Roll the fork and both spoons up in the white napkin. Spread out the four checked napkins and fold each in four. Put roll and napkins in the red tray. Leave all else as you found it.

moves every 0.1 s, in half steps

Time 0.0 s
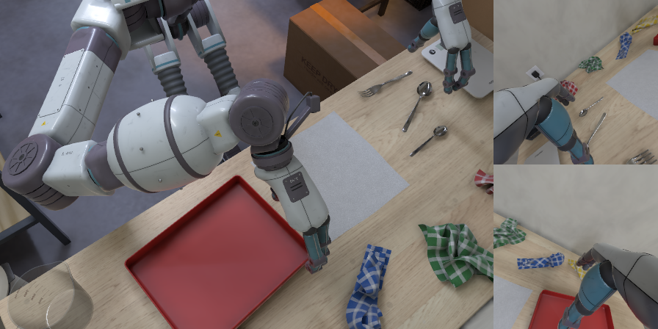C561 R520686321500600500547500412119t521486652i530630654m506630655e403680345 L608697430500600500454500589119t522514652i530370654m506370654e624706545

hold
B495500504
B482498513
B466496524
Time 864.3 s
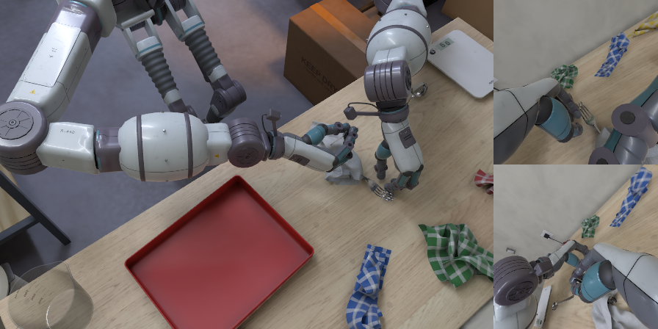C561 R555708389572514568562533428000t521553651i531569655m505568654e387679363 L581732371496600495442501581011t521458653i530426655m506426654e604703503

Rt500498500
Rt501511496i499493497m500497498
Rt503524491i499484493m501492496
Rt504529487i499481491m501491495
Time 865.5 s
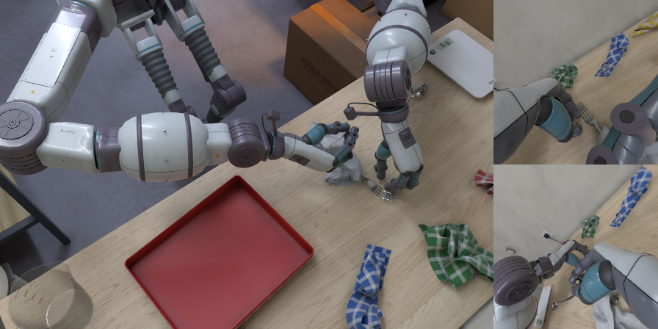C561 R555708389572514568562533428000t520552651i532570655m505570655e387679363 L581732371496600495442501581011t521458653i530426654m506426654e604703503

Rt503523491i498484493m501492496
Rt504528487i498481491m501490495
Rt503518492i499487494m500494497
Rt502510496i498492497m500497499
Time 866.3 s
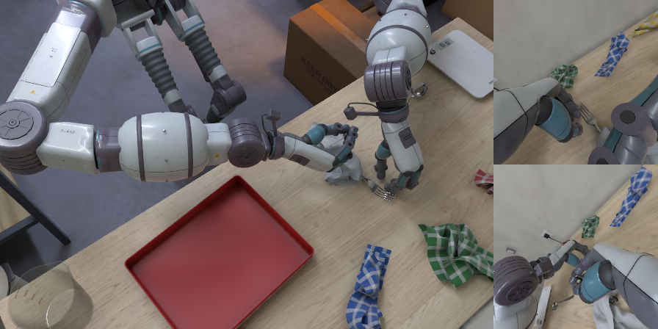C561 R555708389572514568562533428000t519554650i532569655m505569654e387679363 L581732371496600495442501581011t521458653i530426655m506426654e604703503

Rm500501500
Rt502510496i500493497m500496498
Rt504523490i499484493m501492496
Rt504528487i498481491m501490495
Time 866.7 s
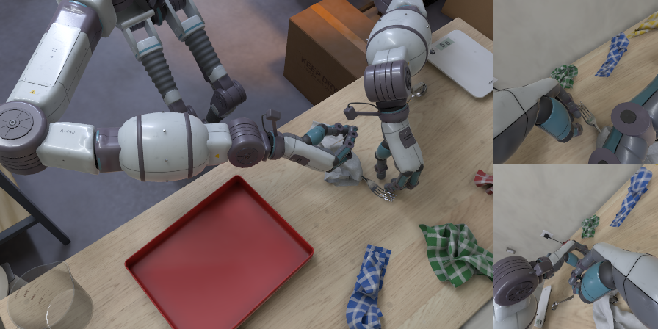C561 R555708389572514568562533428000t520559648i533565653m505566653e387679363 L581732371496600495442501581011t521458653i530426655m506426654e604703503

Rt503518492i498487494m501494497
Rt502508497i497494498m500497499
Rt501500500i497500500m500499500
Rt500493502i498504502m500502501
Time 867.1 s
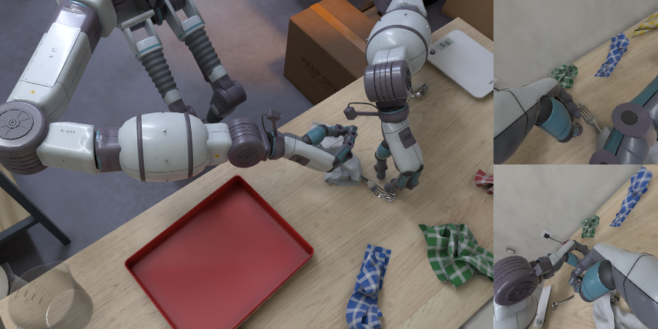C561 R555708389572514568562533428000t519560648i532565654m505568654e387679363 L581732371496600495442501581011t521458653i530426655m506426654e604703503

Rt500491503i500505502m500502501
Rt500492502m500502501
hold
Rt502509496i499493497m500497498
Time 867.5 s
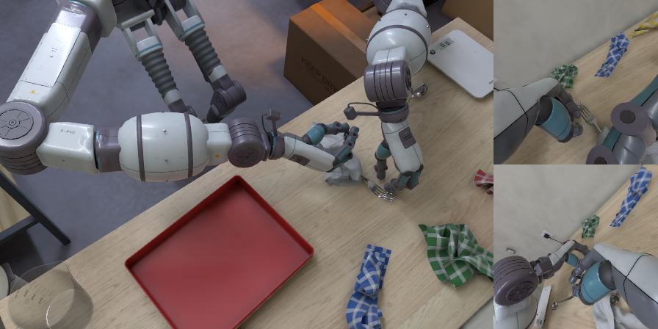C561 R555708389572514568562533428000t519552650i533569655m505569655e387679363 L581732371496600495442501581011t521458653i530426655m506426654e604703503

Rt504523491i498484493m501492496
R500500500502498500500t504523491i498484493m501492496
R500500500504496498500t503508497i499493497m500498499
R502500498505498494500t501488502i499505501m500506501e510456497
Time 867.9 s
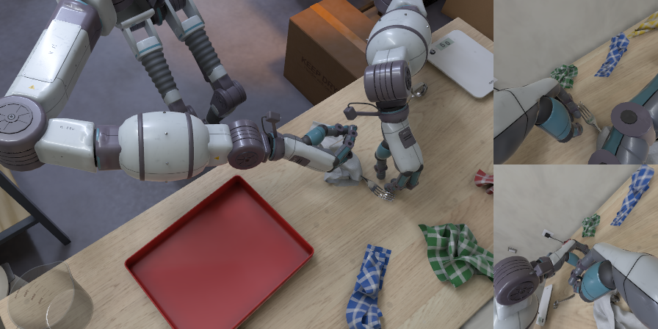C561 R554708389571512570563533430000t519559649i533566654m505568653e387675363 L581732371496600495442501581011t521458653i530426655m506426654e604703503

R502502496507498493500t500478504i499512502m500509502
R498504498507494493500i500512502e524426502 Li499498500e500500500
R496500498507494495500t500488502i499507501
R496502502504494496500
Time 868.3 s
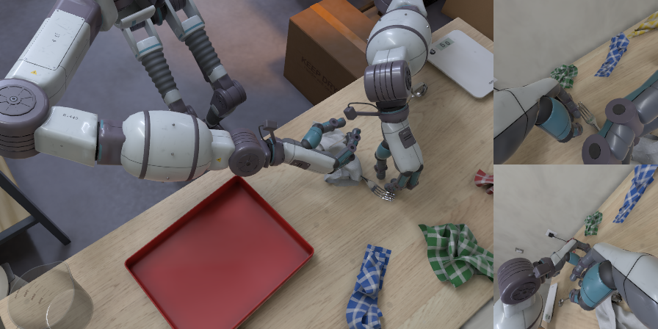C561 R554708389569505572567533433017t519539652i532577656m505576655e391664364 L581732371496600495442501581012t521458653i529426654m506426654e605703503

Rt501499501
Rt501500501i499499500m501500500 Li501500500
Rt501501501 Li501501500
hold
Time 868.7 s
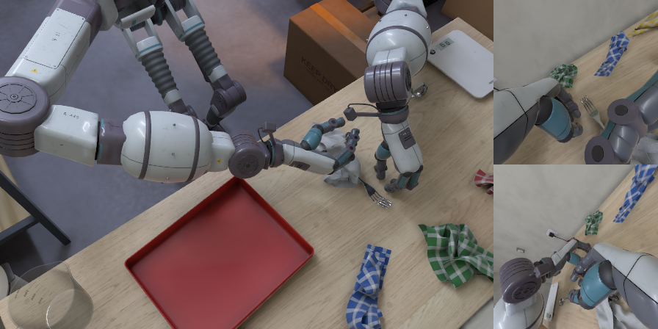C561 R554708388569504573568533434017t520539653i531577655m506576655e392662364 L581733371496600496442501581012t521458653i530425655m506426654e604703503

Li500501500
R498502498502500500500t501501500i499499499m500500499 Lt500501500
R493500491
R487500487
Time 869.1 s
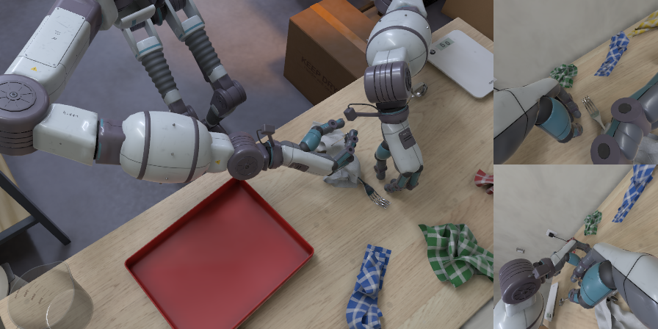C561 R553708387568503573568533435016t521540653i530575655m506576654e392661364 L581733371496600496442501581012t521458653i530426655m506426654e604703503

R485498485
R487500487
hold
hold
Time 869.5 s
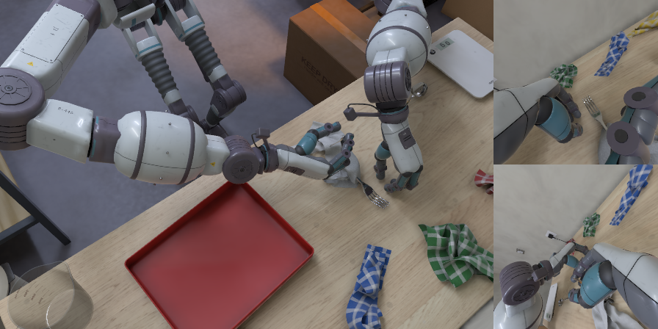C561 R551708385569503573568533435016t521540653i530575654m506576654e390658365 L581733371496600496442501581012t521459653i530426655m506426654e604703503

hold
Lt500499500
hold
hold
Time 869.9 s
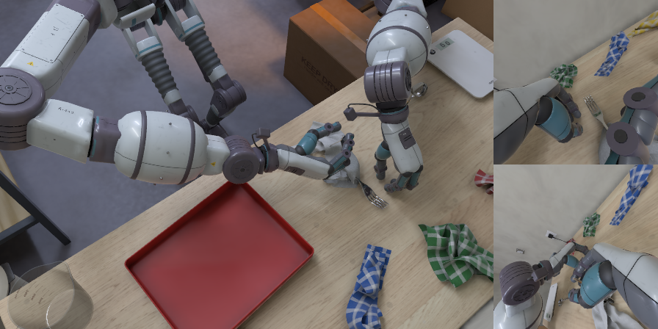C561 R551708385568503573568533435016t521540653i530575654m506576654e390658365 L581733371496600496442501581012t521458653i530426655m506426654e604703503

hold
hold
hold
hold
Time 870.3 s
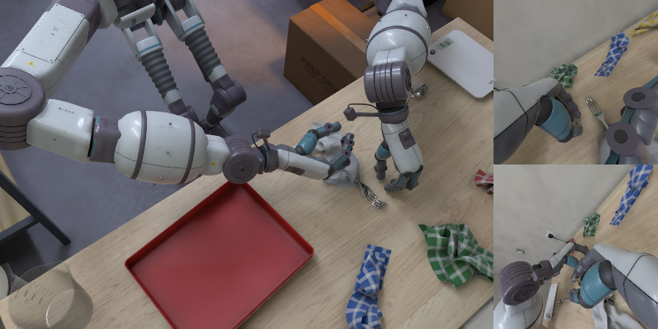C561 R551708385568503573568533435016t521540653i530575654m506576654e390658365 L581733371496600496442501581012t521458653i530426655m506426654e604703503

hold
hold
hold
Lt500501500
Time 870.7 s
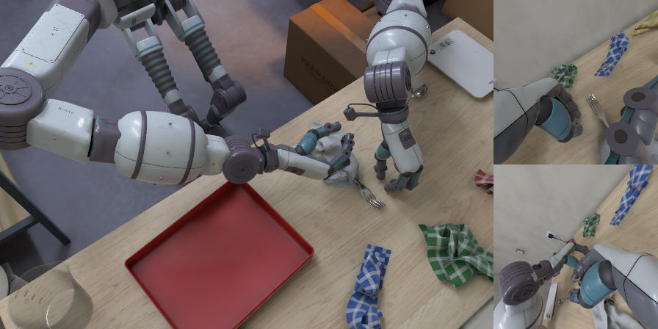C561 R551708385568503573568533435016t521540653i530575654m506576654e390658365 L581733371496600496442501581012t521458653i530426655m506426654e604703503

hold
hold
hold
hold
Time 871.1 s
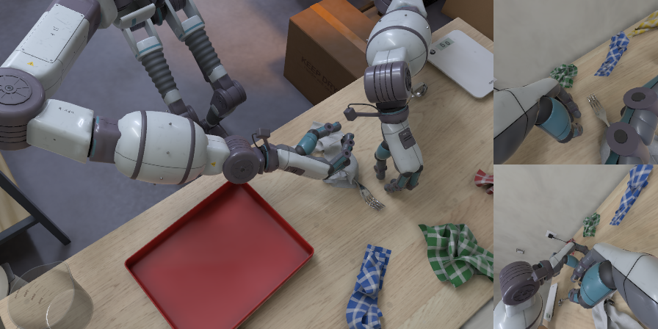C561 R551708385568503573568533435016t521540653i530575654m506576654e390658365 L581733371496600496442501581012t521459653i530426655m506426654e604703503

Lt500499500
hold
hold
hold
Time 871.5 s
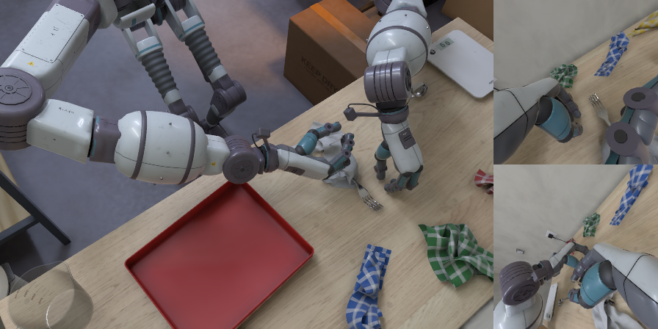C561 R551708385568503573568533435016t521540653i530575654m506576654e390658365 L581733371496600496442501581012t521458653i530426655m506426654e604703503

hold
hold
Lt500501500
hold
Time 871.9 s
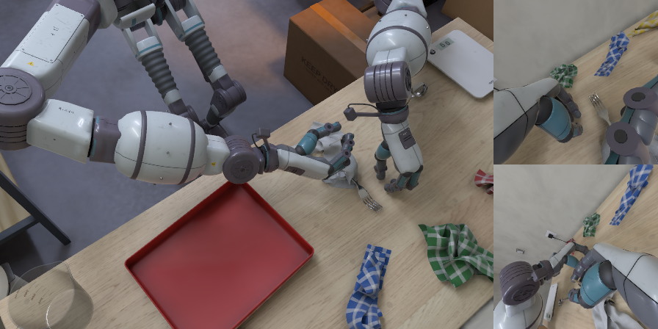C561 R551708385568503573568533435016t521540653i530575654m506576654e390658365 L581733371496600496442501581012t521458653i530426655m506426654e604703503

hold
hold
hold
hold
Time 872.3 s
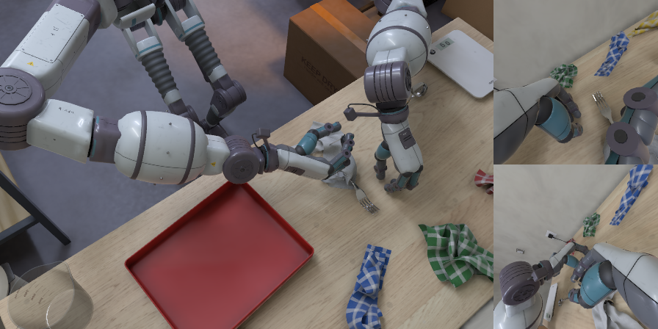C561 R551708385568503573568533435016t521540653i530575654m506576654e390658365 L581733371496600496442501581012t521459653i530426655m506426654e604703503

hold
hold
hold
hold
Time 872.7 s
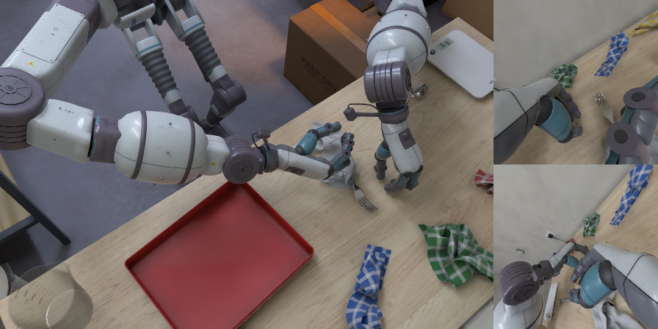C561 R551708385568503573568533435016t521540653i530575654m506576654e390658365 L581733371496600496442501581012t521459653i530426655m506426654e604703503

hold
hold
hold
hold
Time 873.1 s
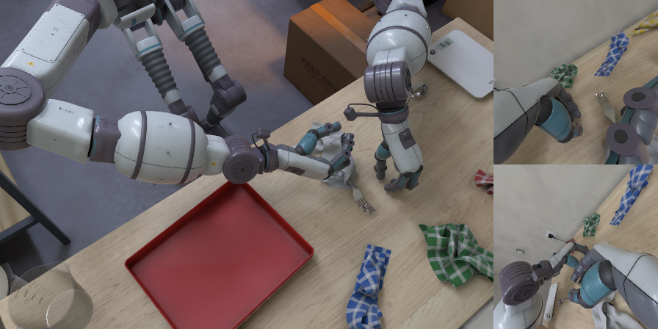C561 R551708385568503573568533435016t521540653i530575654m506576654e390658365 L581733371496600496442501581012t521459653i530426655m506426654e604703503

hold
hold
hold
hold
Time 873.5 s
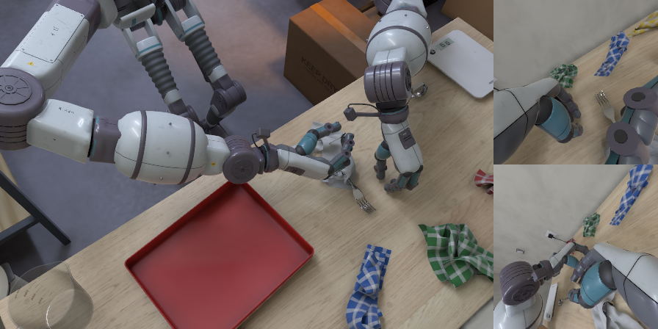C561 R551708385568503573568533435016t521540653i530575654m506576654e390658365 L581733371496600496442501581012t521459653i530426655m506426654e604703503

hold
hold
hold
hold
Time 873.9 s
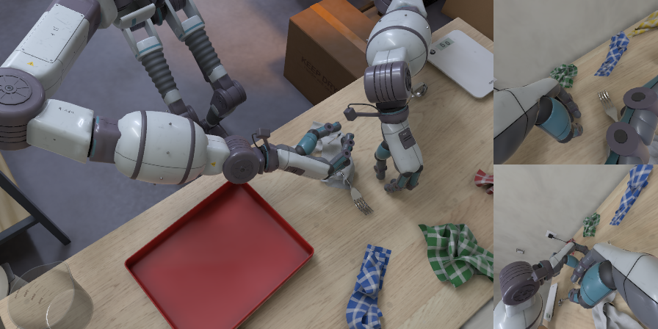C561 R551708385568503573568533435016t521540653i530575654m506576654e390658365 L581733371496600496442501581012t521459653i530426655m506426654e604703503

hold
hold
hold
hold
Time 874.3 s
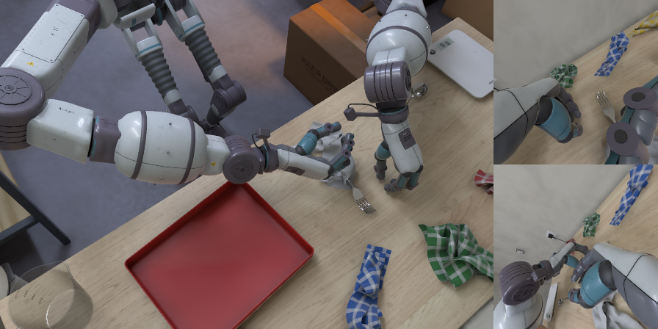C561 R551708385568503573568533435016t521540653i530575654m506576654e390658365 L581733371496600496442501581012t521459653i530426655m506426654e604703503

hold
hold
hold
hold
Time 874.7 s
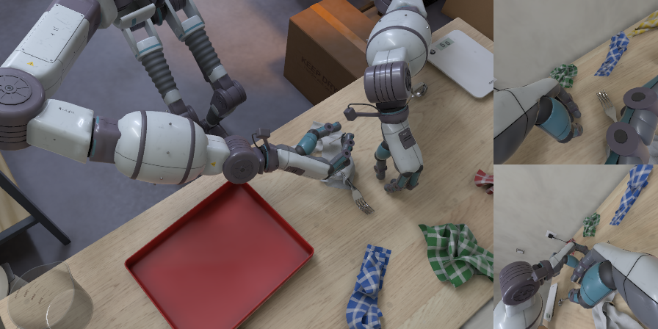C561 R551708385568503573568533435016t521540653i530575654m506576654e390658365 L581733371496600496442501581012t521459653i530426655m506426654e604703503

hold
hold
hold
hold
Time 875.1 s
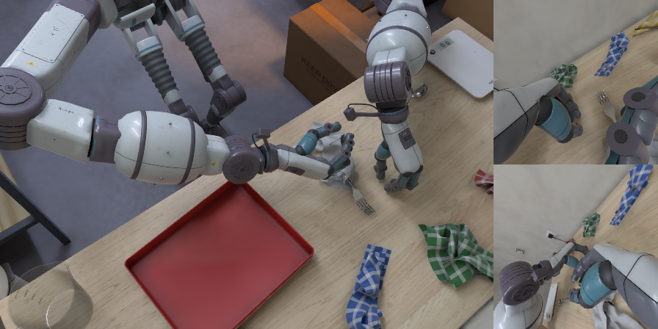C561 R551708385568503573568533435016t521540653i530575654m506576654e390658365 L581733371496600496442501581012t521459653i530426655m506426654e604703503

hold
hold
hold
hold
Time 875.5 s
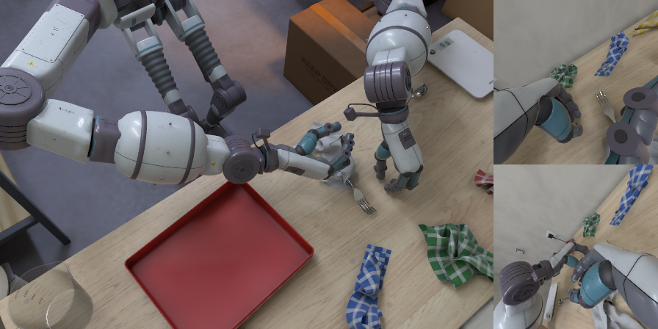C561 R551708385568503573568533435016t521540653i530575654m506576654e390658365 L581733371496600496442501581012t521459653i530426655m506426654e604703503

hold
hold
hold
hold
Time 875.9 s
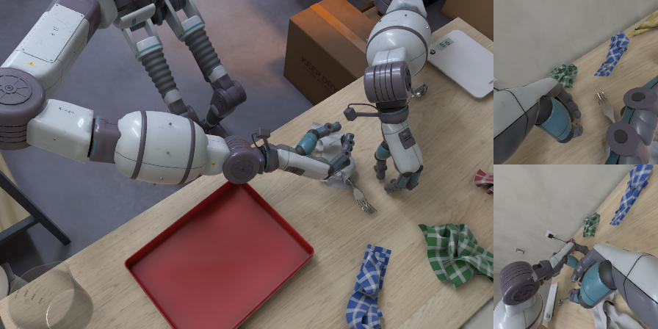C561 R551708385568503573568533435016t521540653i530575654m506576654e390658365 L581733371496600496442501581012t521459653i530426655m506426654e604703503

hold
hold
hold
hold
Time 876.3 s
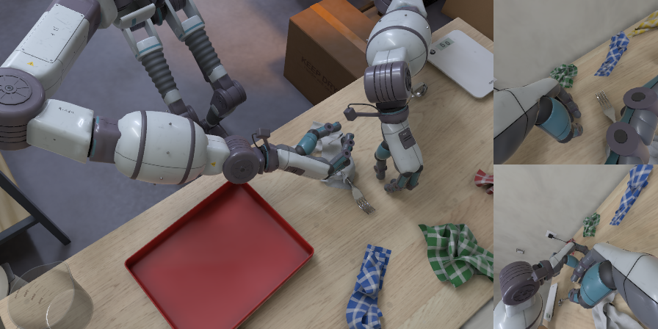C561 R551708385568503573568533435016t521540653i530575654m506576654e390658365 L581733371496600496442501581012t521459653i530426655m506426654e604703503

hold
hold
hold
hold
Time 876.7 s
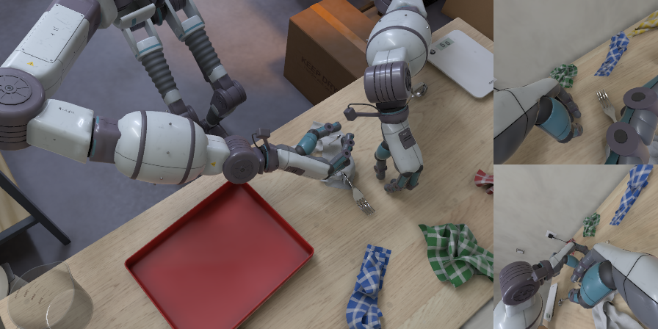C561 R551708385568503573568533435016t521540653i530575654m506576654e390658365 L581733371496600496442501581012t521459653i530426655m506426654e604703503

hold
hold
hold
hold
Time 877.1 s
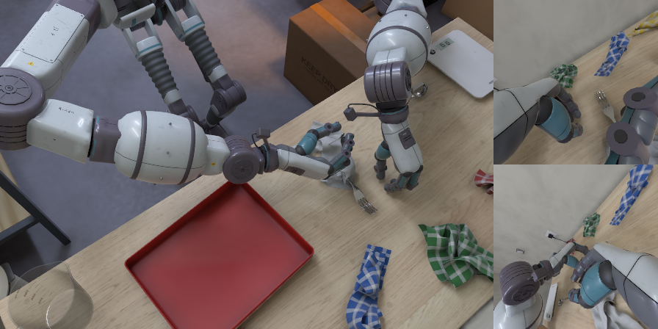C561 R551708385568503573568533435016t521540653i530575654m506576654e390658365 L581733371496600496442501581012t521459653i530426655m506426654e604703503

hold
hold
hold
hold
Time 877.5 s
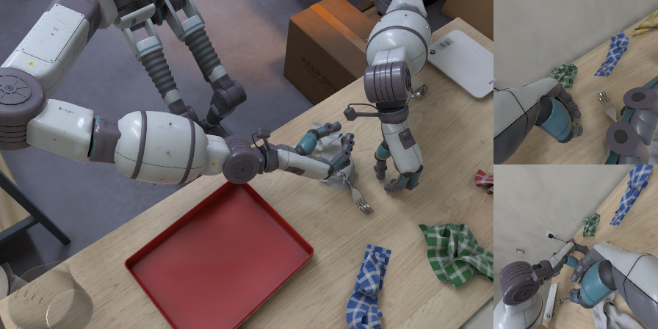C561 R551708385568503573568533435016t521540653i530576654m506576654e390658365 L581733371496600496442501581012t521459653i530426655m506426654e604703503

hold
hold
hold
hold
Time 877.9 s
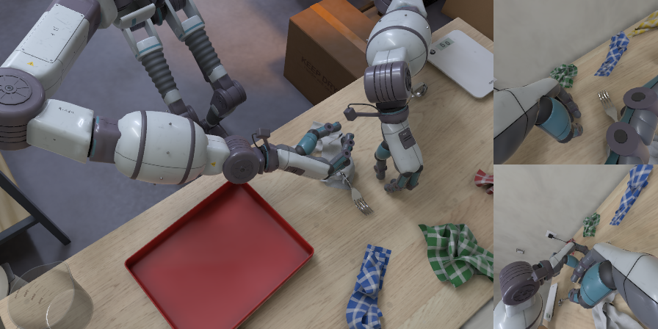C561 R551708385568503573568533435016t521540653i530576654m506576654e390658365 L581733371496600496442501581012t521459653i530426655m506426654e604703503

hold
R498500498i500501500m500501500 L502498500
R491500489t500496500i500505500m500504500 L506484505500504500500
R482498476t500493500i500508500m500507500 L509468509498508498500
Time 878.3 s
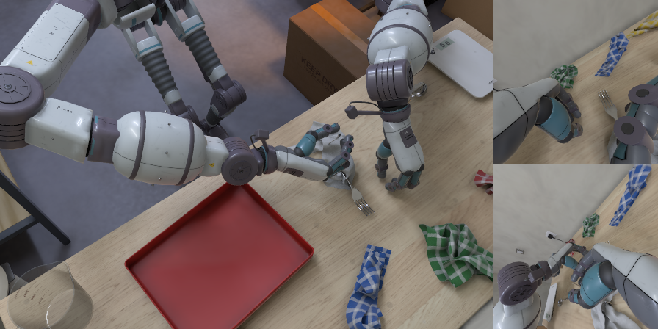C561 R550708384569503573568533435020t521538653i530578654m506579654e390657365 L582731371496600496443501582012t521459653i530426655m506426654e605702503

R471496467t500490500i500510500m500510500 L513452511496512498500
R465496463t500491500i500508500m500508500e475474510 L515446513496516498500
R461498462e473480510 L515446513496520498500
R459500462e471484509 L513452513496522498500
